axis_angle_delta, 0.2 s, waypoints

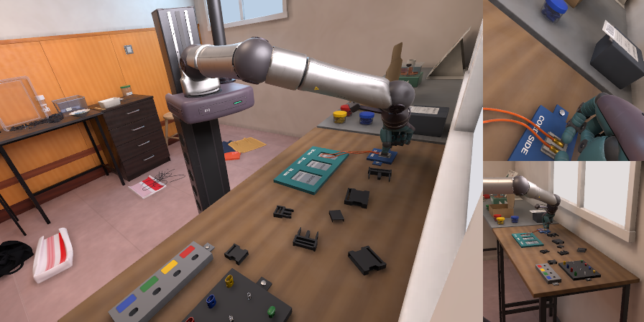R 539 391 17, 0 -1 -100, -34 94 -1, 4, tips 18 33 106, 18 59 108, 7 45 63, -10 42 56, -22 42 51. Base. Camera 927 -310 404, -80 39 -46, 50 86 -13

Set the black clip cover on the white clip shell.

position: 0.5 0.2 1.7; gripper: 0.4; thumb: 0.0 0.0 0.0; index: 0.0 0.3 0.0; middle: 0.0 -0.1 0.6; ring: 0.0 -0.1 0.4; little: 0.1 -0.3 0.3
base: 0.0 0.0 0.0
